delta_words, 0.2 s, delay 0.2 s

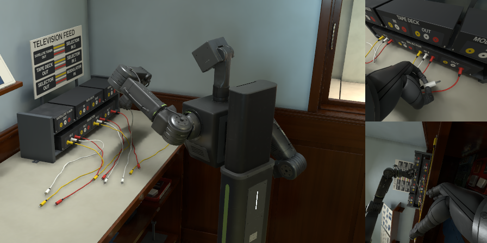R 120 897 2018, -65 -50 -57, -73 18 66, 81, tips 13 -11 103, 18 89 104, 4 90 105, -10 90 102, -23 87 86. L -241 771 2192, 5 79 61, 79 -41 46, 1, tips 15 -28 90, 16 -46 92, 5 -37 55, -8 -36 49, -18 -35 44. Base. Camera 892, 1 36 93, 100 -3 0

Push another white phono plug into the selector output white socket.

R right 0 tipaway 0t500500500i500500500m499500500r500500500l500501500 L left 7 down 14 away 39 tipaway 7 ccw 16 tipright 11 close 1t501496498i501504498m500500500r500500500l500500500 B500500500
